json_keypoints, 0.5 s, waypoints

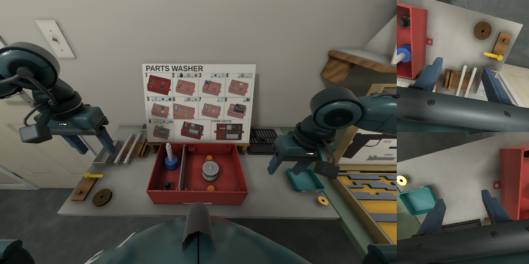R 325 -247 138, 1 0 -100, 2 100 0, 62. L 348 273 204, 0 0 -100, 1 100 0, 67. Base. Head 0 42. Camera 113 0 478, 74 0 -67, 0 -100 0
{"right": {"points": [324.5, -247.3, 258.5, 324.7, -288.2, 138.4, 326.2, -206.3, 138.5]}, "left": {"points": [347.6, 272.7, 323.8, 348.4, 315.8, 203.7, 347.3, 229.3, 203.9]}, "base": [0.0, 0.0, 0.000], "head": [0.000, 0.734]}

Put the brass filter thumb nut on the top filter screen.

{"right": {"points": [287.2, -401.0, 203.1, 287.0, -443.8, 83.8, 289.2, -362.0, 82.5]}, "left": {"points": [347.4, 272.7, 323.6, 348.3, 315.8, 203.5, 347.3, 229.3, 203.6]}, "base": [-0.2, 0.1, 0.000]}
